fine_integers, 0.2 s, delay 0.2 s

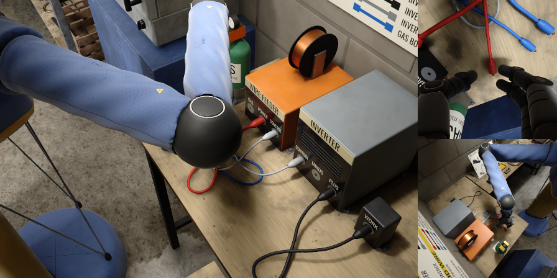R 512 -506 99, 9 10 -99, -60 80 3, 36, tips 0 -30 177, 15 29 178, -15 28 178. Base. Camera -212 -1103 1011, 51 42 -75, 59 -80 -6
51212,-50645,9916,-9509,28728,1059,3577,0,-2977,17669,1517,2855,17847,-1517,2845,17812,0,0,0

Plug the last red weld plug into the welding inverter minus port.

51057,-49083,7072,-13028,27365,1571,3574,0,-2966,17666,1517,2829,17857,-1517,2852,17806,-6,-1,-4
